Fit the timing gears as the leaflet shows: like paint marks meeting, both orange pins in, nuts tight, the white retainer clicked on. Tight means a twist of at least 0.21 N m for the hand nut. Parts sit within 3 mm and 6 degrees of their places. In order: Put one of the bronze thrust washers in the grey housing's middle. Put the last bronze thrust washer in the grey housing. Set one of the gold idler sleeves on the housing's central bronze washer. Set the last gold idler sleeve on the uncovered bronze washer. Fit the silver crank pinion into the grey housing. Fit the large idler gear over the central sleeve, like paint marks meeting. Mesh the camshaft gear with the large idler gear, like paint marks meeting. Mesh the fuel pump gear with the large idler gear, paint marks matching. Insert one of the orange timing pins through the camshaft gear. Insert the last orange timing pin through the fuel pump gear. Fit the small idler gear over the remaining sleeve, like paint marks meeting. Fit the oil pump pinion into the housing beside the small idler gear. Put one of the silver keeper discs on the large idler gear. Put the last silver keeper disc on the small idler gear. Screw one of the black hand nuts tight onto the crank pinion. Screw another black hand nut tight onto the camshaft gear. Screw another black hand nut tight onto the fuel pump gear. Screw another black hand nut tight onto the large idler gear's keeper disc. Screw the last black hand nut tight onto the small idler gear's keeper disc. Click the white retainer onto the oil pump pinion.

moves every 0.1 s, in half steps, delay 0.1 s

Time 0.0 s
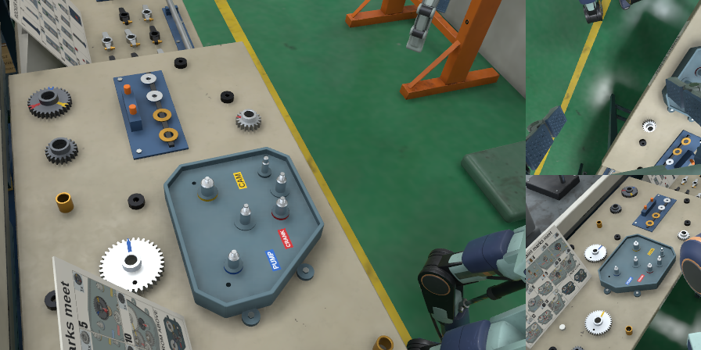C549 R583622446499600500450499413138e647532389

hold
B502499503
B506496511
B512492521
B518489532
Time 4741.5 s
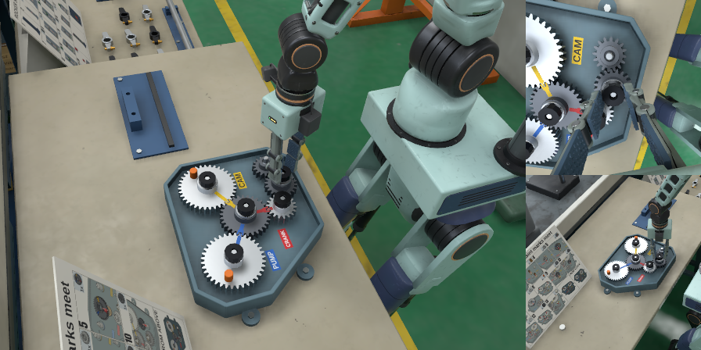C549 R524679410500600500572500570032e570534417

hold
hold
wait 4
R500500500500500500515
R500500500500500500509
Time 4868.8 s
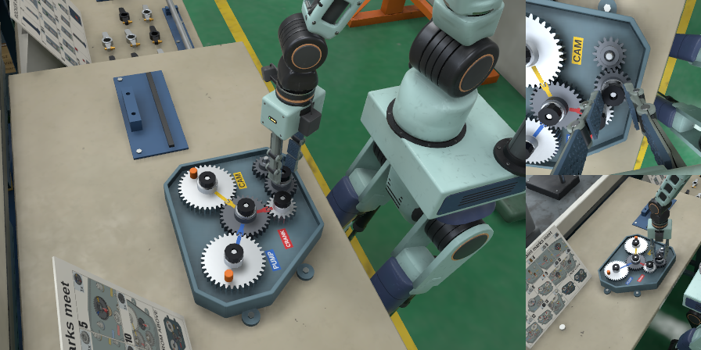C549 R524679410500600500572500570032e570534417

hold
hold
hold
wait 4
R500500500500500500514
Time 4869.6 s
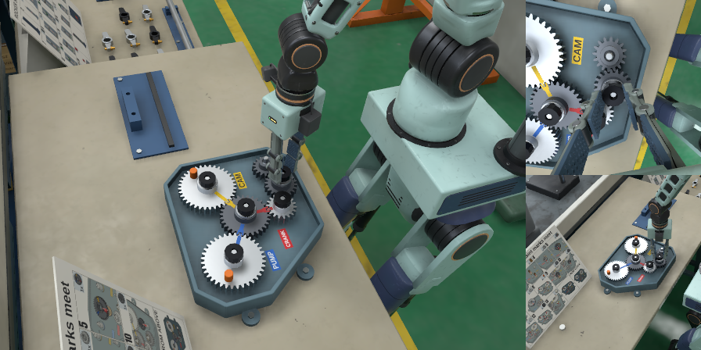C549 R524679410500600500572500570031e570534417

R500500500500500500509
hold
hold
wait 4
R500500500500500500478
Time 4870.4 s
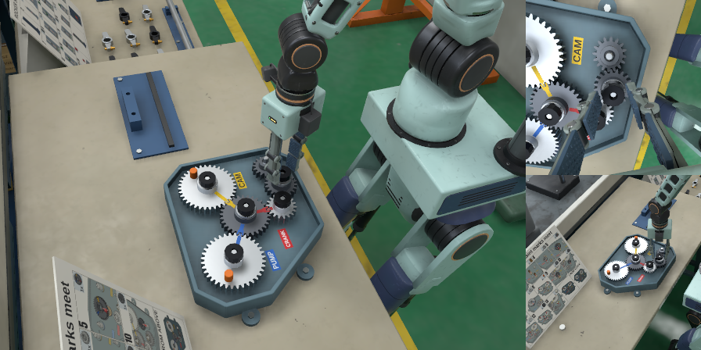C549 R524679410500600500572500570041e570534417

hold
hold
hold
hold
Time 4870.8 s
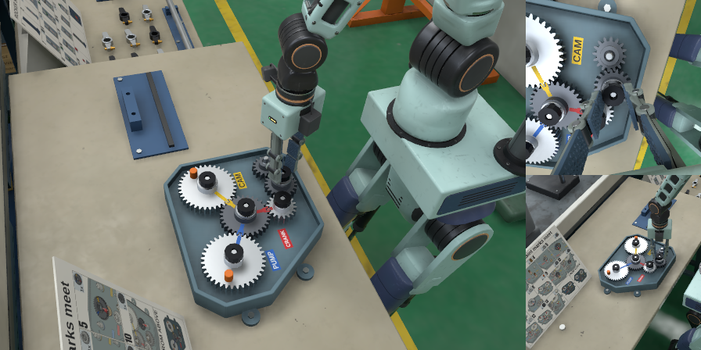C549 R524679410500600500572500570032e570534417

hold
hold
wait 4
R500500500500500500515
R500500500500500500509
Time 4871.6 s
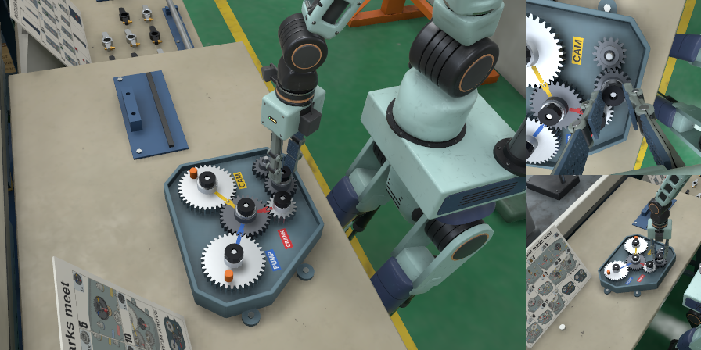C549 R524679410500600500572500570031e570534417

hold
hold
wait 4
R500500500500500500478
hold
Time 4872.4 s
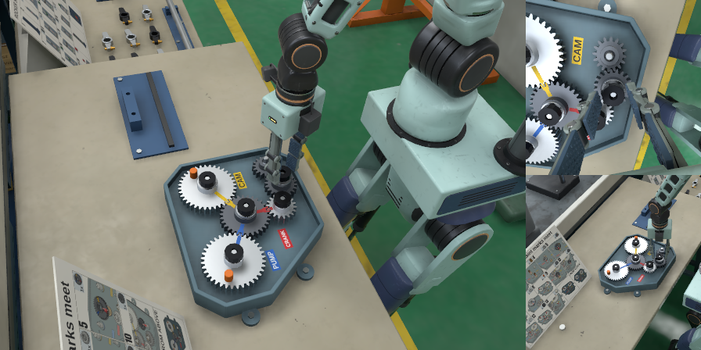C549 R524679410500600500572500570041e570534417

hold
hold
hold
hold
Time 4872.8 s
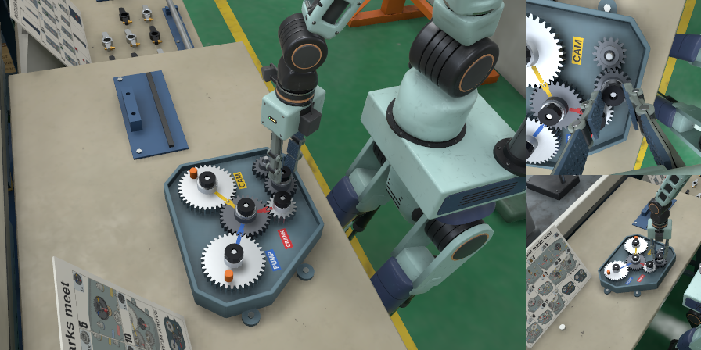C549 R524679410500600500572500570032e570534417

hold
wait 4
R500500500500500500515
R500500500500500500509
hold
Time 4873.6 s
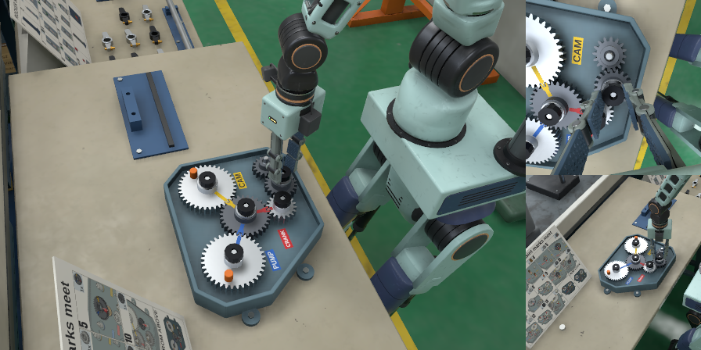C549 R524679410500600500572500570035e570534417

hold
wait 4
R500500500500500500478
hold
hold
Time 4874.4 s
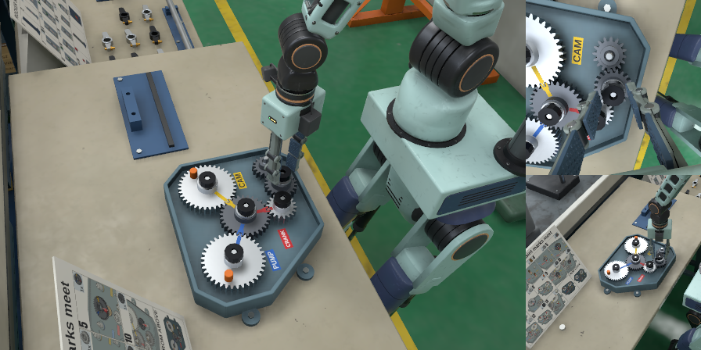C549 R524679410500600500572500570038e570534417

hold
hold
hold
hold
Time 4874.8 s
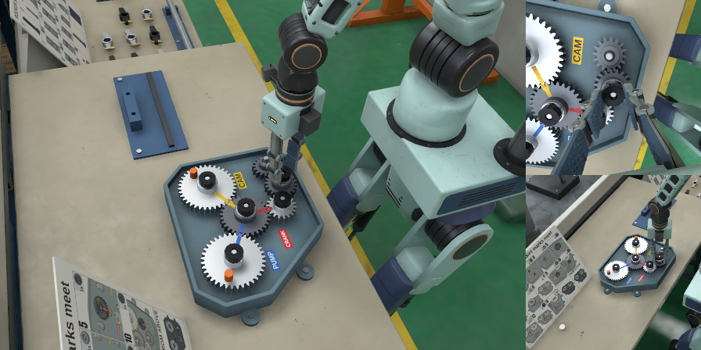C549 R524679410500600500572500570031e570534417

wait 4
R500500500500500500515
R500500500500500500509
hold
hold
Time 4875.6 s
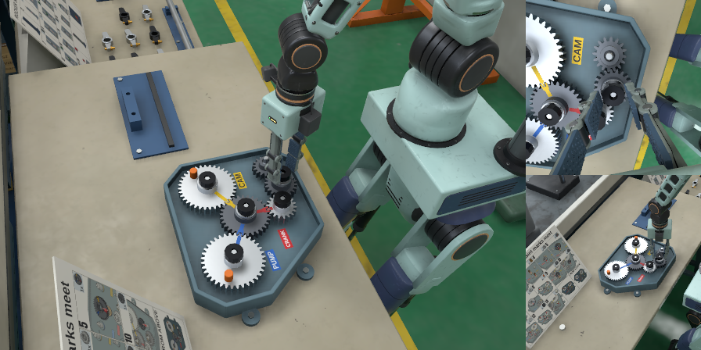C549 R524679410500600500572500570041e570534417

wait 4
R500500500500500500478
hold
hold
hold
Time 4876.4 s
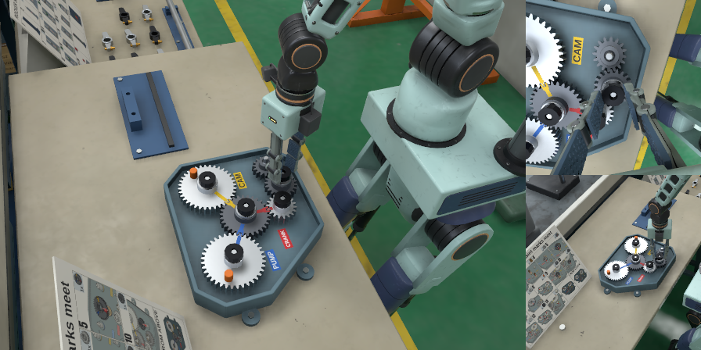C549 R524679410500600500572500570032e570534417

hold
hold
hold
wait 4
R500500500500500500514
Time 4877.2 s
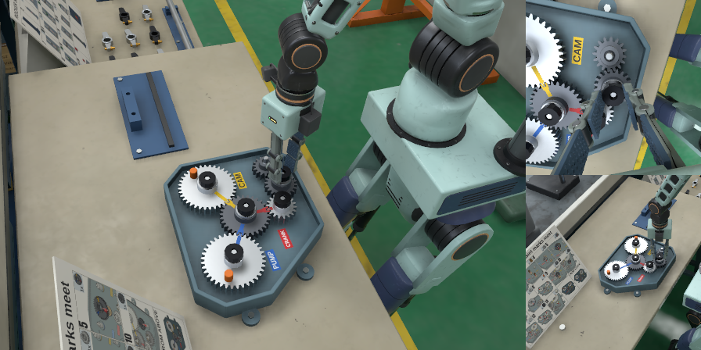C549 R524679410500600500572500570031e570534417

R500500500500500500509
hold
hold
hold
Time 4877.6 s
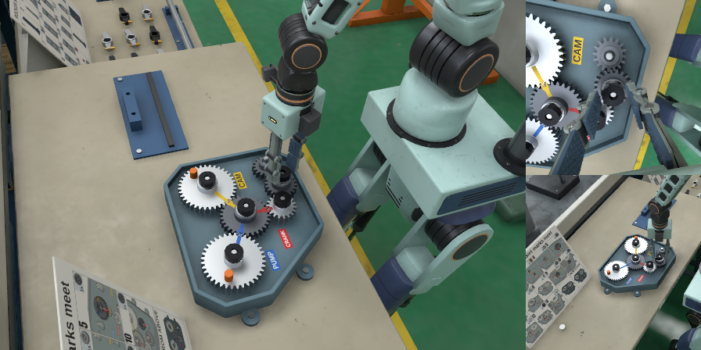C549 R524679410500600500572500570041e570534417

hold
hold
hold
R500500500500500500478
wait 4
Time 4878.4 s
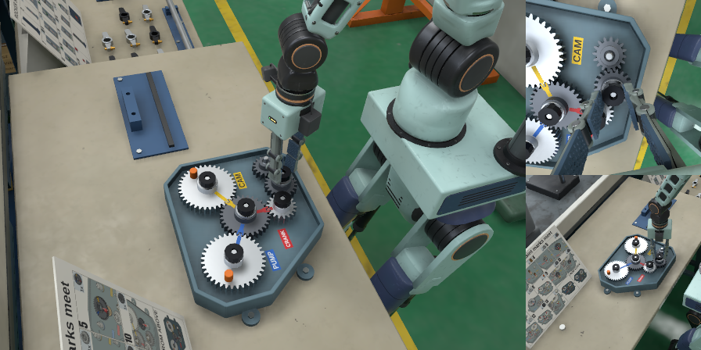C549 R524679410500600500572500570032e570534417

hold
hold
hold
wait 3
R500500500500500500514
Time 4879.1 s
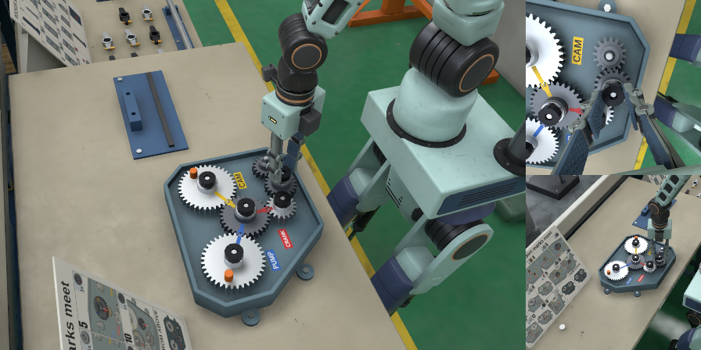C549 R524679410500600500572500570031e570534417

R500500500500500500509
hold
hold
hold
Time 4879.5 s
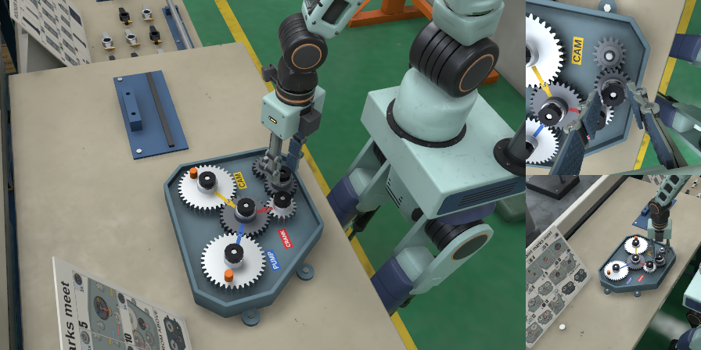C549 R524679410500600500572500570040e570534417

hold
hold
hold
R500500500500500500478
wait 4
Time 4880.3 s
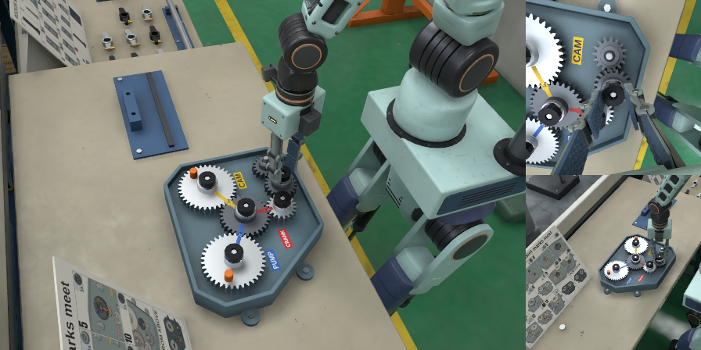C549 R524679410500600500572500570032e570534417

hold
hold
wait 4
R500500500500500500514
R500500500500500500509
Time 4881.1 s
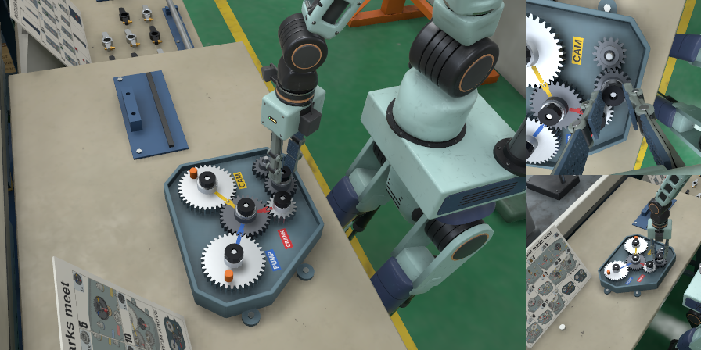C549 R524679410500600500572500570031e570534417

hold
hold
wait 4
R500500500500500500478
hold
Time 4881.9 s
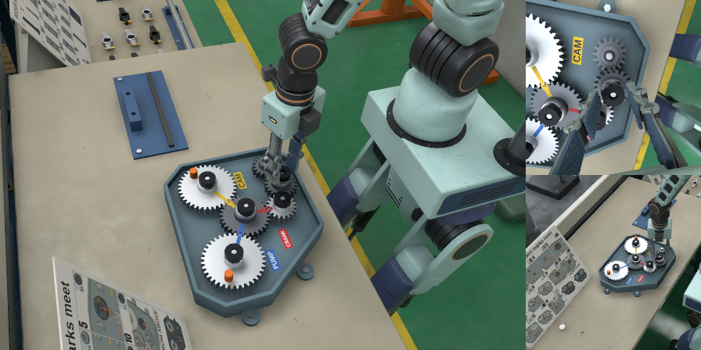C549 R524679410500600500572500570040e570534417

hold
hold
hold
hold
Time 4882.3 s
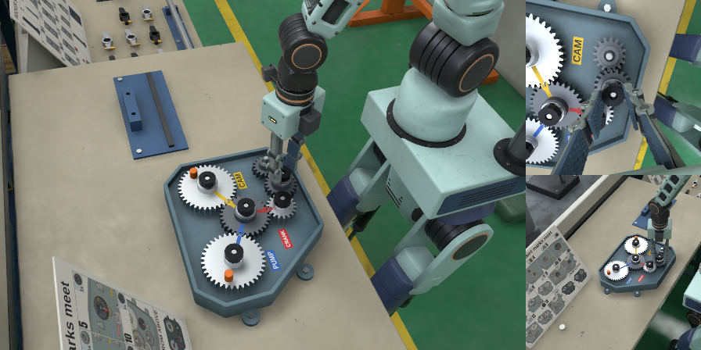C549 R524679410500600500572500570032e570534417

hold
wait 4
R500500500500500500514
R500500500500500500509
hold
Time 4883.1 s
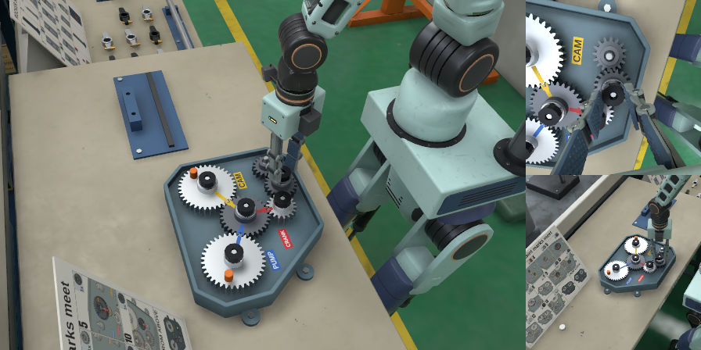C549 R524679410500600500572500570037e570534417

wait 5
R500500500500500500478
hold
hold
hold
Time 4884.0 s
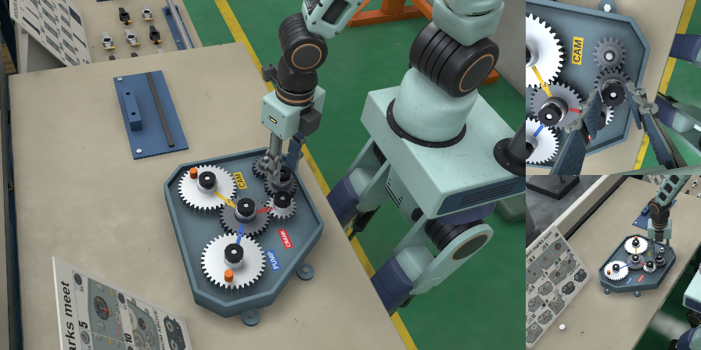C549 R524679410500600500572500570034e570534417

hold
hold
hold
hold
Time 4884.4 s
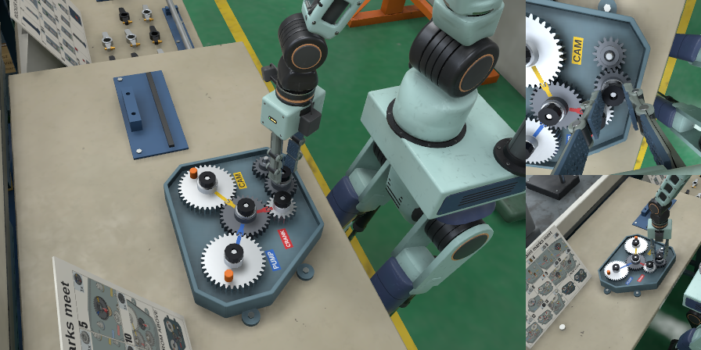C549 R524679410500600500572500570031e570534417

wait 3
R500500500500500500515
R500500500500500500509
hold
hold
